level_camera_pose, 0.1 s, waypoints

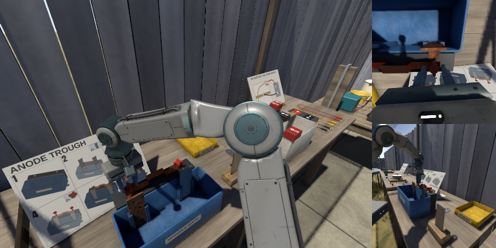R -194 493 390, 1 100 0, -77 0 -64, 37. Base. Camera 657, 0 53 85, 100 0 0
R451623347501600500423500436037 B500500500

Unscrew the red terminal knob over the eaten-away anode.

R451623347501600500444500417000
